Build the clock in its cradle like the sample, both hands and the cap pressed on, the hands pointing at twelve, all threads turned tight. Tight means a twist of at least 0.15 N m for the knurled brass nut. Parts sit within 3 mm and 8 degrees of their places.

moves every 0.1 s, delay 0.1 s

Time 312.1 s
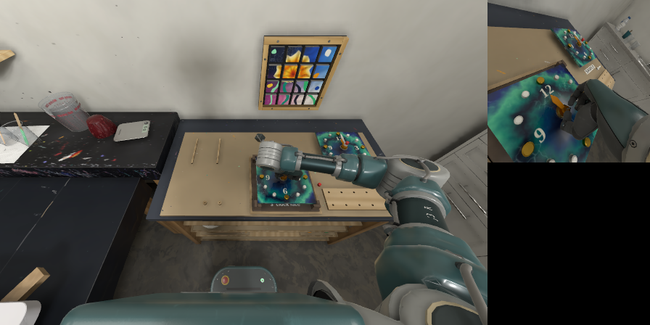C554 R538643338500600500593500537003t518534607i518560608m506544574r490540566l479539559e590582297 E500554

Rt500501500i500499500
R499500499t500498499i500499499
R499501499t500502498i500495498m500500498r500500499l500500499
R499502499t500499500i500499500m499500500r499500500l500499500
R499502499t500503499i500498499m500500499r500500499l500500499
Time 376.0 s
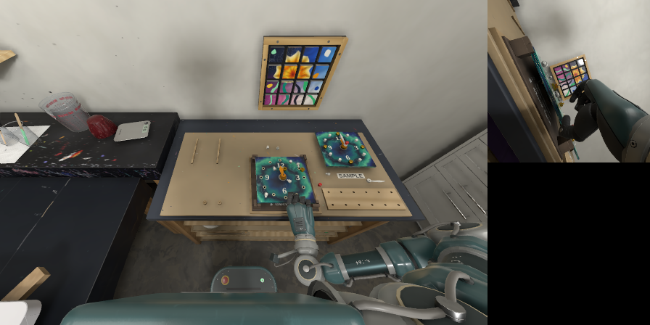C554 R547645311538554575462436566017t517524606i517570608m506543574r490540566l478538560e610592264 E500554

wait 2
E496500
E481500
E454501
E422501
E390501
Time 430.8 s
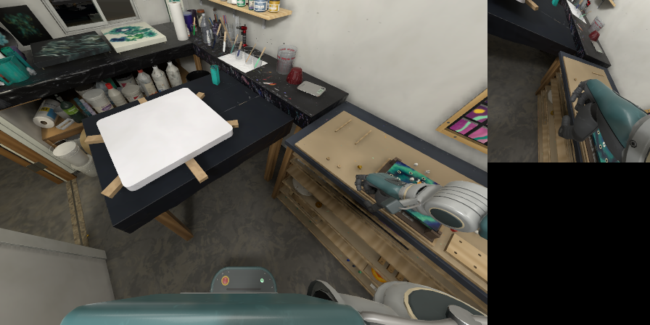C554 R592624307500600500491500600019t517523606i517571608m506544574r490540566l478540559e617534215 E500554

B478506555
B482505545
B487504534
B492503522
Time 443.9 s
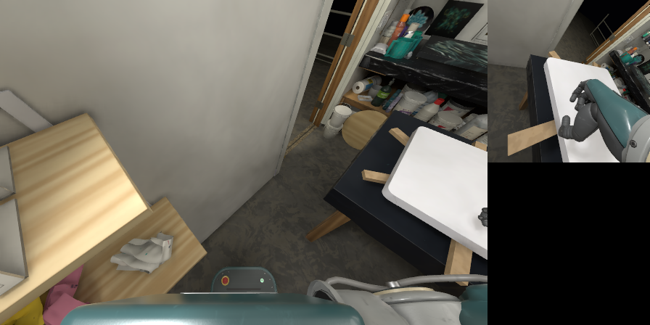C554 R662619277500600500490500600019t517523606i517571608m506544574r490540566l478540559e610512248 E500554

B525478522
R501501504 B535469530
B542464536
B544462538
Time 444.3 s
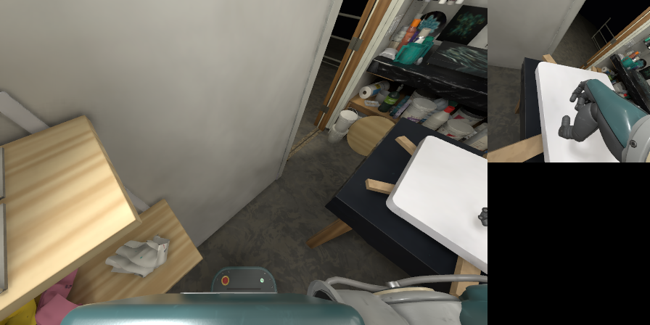C554 R663619278500600500491500600019t517523606i517571608m506544574r490540566l478540559e612513249 E500554

B543464537
B537468533
B529475526
B519483517
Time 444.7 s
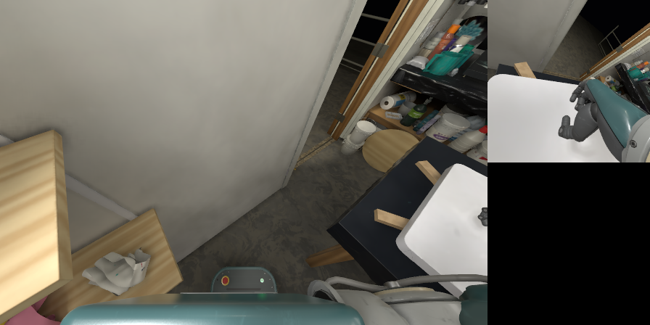C554 R662619277500600500490500600019t517523606i517571608m506544574r490540566l478540559e609512247 E500554

B509493508
B506496507
B513493516
B526484529
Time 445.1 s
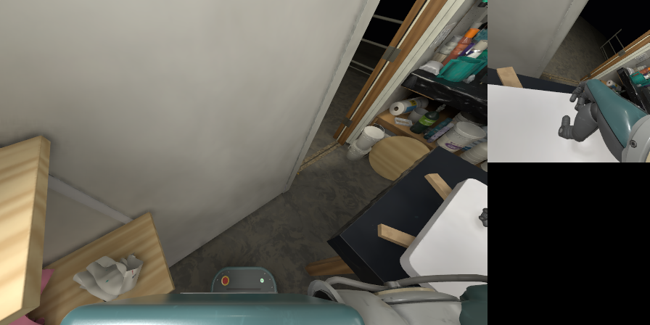C554 R661619276500600500490500600019t517523606i517571608m506544574r490540566l478540559e609511247 E500554

B538477542
B548471551
B554469558
B558467561
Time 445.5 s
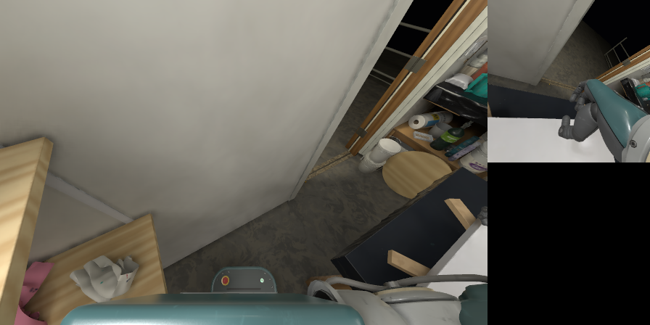C554 R663619278500600500490500600019t517523606i517571608m506544574r490540566l478540559e611513254 E500554

B558467563
B557468561
B553470558
B547473551
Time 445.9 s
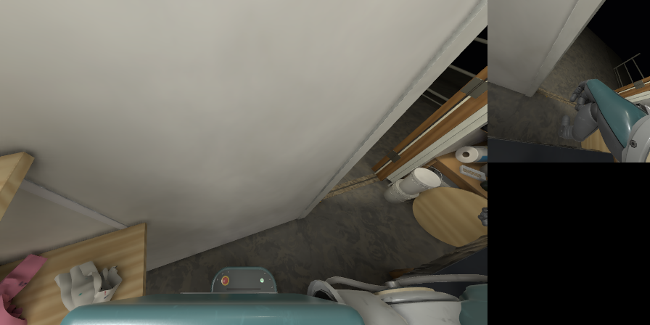C554 R662619277500600500490500600019t517523606i517571608m506544574r490540566l478540559e610512248 E500554

B538478543
B528483531
B518489519
B507496508
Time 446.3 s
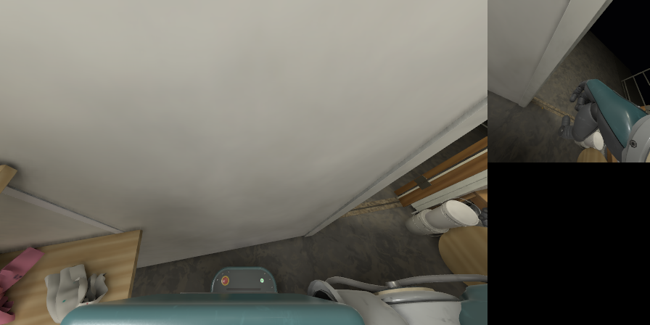C554 R662619276500600499490501600019t517523606i517571608m506544574r490540566l478540559e610511247 E500554

hold
hold
hold
hold
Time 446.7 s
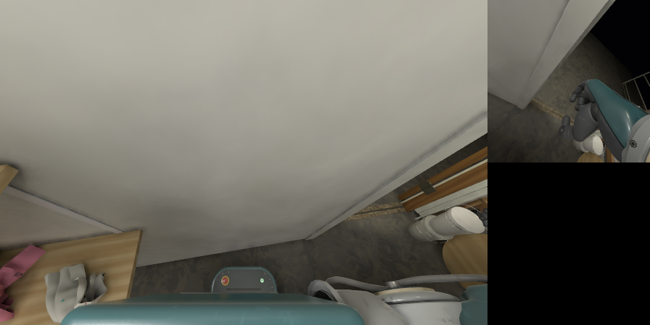C554 R662618277500600500490500600019t517523606i517571608m506544574r490540566l478540559e610512248 E500554

hold
hold
hold
hold
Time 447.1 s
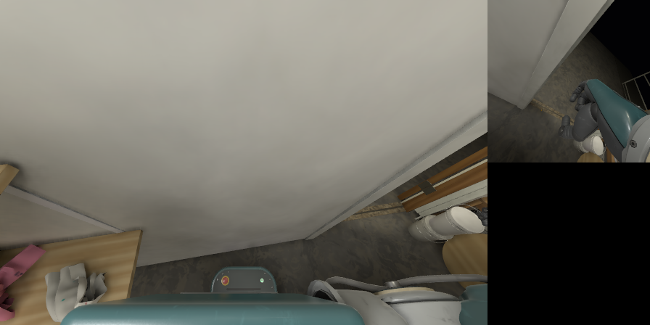C554 R662619277500600500490500600019t517523606i517571608m506544574r490540566l478540559e610512248 E500554

hold
R499501499
R499505499e503509500
R499509500e502514500
R498512500e502517500
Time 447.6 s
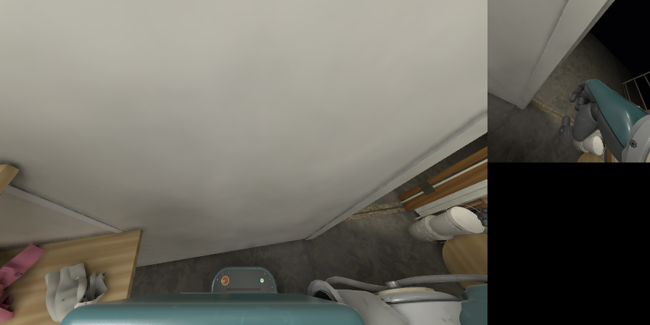C554 R662620277500600500490500600019t517523606i517571608m506544574r490540566l478540559e610513248 E500554

R498514500e501519500
R499517499e502522501
R499521499e503525500
R499523499e504527499
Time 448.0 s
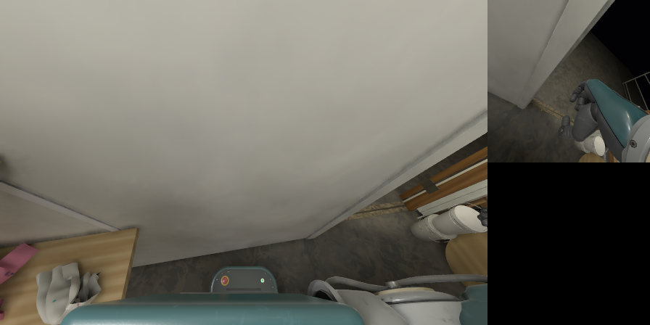C554 R662619277500600500490500600019t517523606i517571608m506544574r490540566l478540559e611514248 E500554

R498525499e504528499
R499524499e503527500
R499521500e502526500
R499520500e502526500
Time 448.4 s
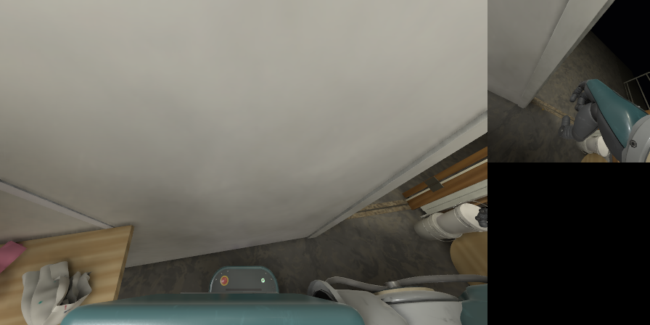C554 R662621277500600500490500600019t517523606i517571608m506544574r490540566l478540559e611515248 E500554

R498520500e502526500
R498521499e502526501
R499521499e502526500
R499522499e502527500
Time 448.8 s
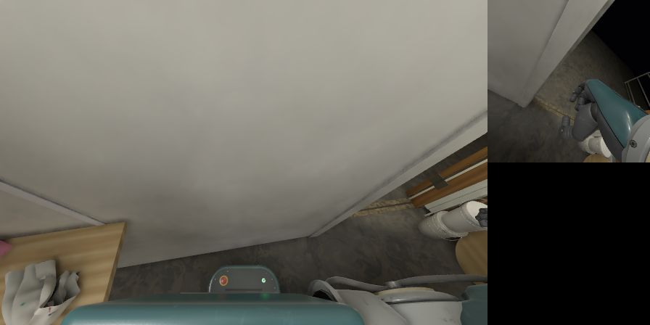C554 R662620277500600500490500600019t517523606i517571608m506544574r490540566l478540559e611513248 E500554

R499523499e502527500
R499523499e503527500
R499521500e503526500
R499520500e502525500
